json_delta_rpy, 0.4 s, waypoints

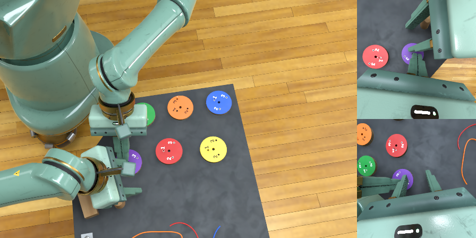R 627 -227 23, 28 40 -87, 81 -59 -1, 47. L 581 -197 27, 30 -42 -86, -81 -59 1, 1. Camera 810 -320 849, -20 30 -93, 81 58 1

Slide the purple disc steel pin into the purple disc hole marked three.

{"right": {"position": {"x": 1.1, "y": -0.7, "z": -10.2}, "rotation": {"roll": -1.0, "pitch": 0.0, "yaw": -0.1}, "grip": 0.42}, "left": {"position": {"x": 0.6, "y": -0.2, "z": 5.3}, "rotation": {"roll": 0.1, "pitch": 0.0, "yaw": 0.0}, "grip": 0.00}}
